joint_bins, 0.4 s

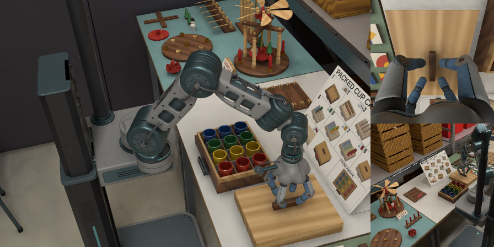R joints 84 -57 31 99 0 51 -71, 441 -348 92, 0 0 -100, 72 69 0, 50, tips 0 -35 158, 35 0 157, 0 35 157, -35 0 157. Torso joints 589. Base. Camera -5 -1197 1142, 14 77 -63, 97 -24 -7

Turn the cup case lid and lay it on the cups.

127 129 137 131 128 115 128 51 128 133 127 125 128 128 128 125 128 131 128 128 128 128 128 128
